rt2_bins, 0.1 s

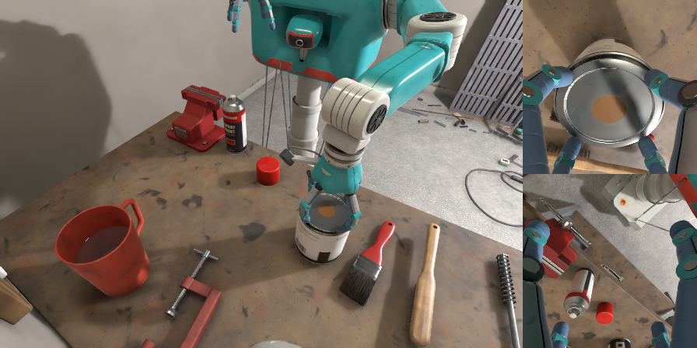R 267 -94 1209, 0 0 -100, 0 100 0, 126, tips 0 -73 123, 72 0 123, 0 72 123, -72 0 123. L 625 328 1032, 0 0 -100, -45 -89 0, 85, tips 0 48 123, 51 0 123, 0 -51 123, -50 0 123. Camera 974 401 1448, -60 -39 -70, -54 84 0

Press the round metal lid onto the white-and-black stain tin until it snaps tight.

0 128 128 128 128 128 128 0 128 128 128 128 128 128 128 128 128 128 128 128 128 128 132 128 128 128 113 128 128 128 128 128 128 128 128 128 128 128 128
